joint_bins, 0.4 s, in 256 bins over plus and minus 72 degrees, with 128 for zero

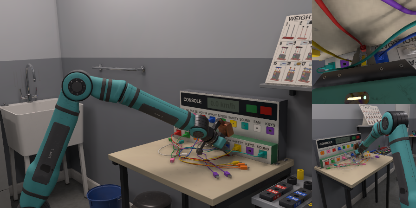R joints 14 19 99 42 20 -52, 949 -162 18, 74 6 -67, -8 100 0, 15. Camera 67 -1405 531, 38 91 -18, 92 -39 -4

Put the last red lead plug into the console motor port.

130 126 126 133 137 117 0
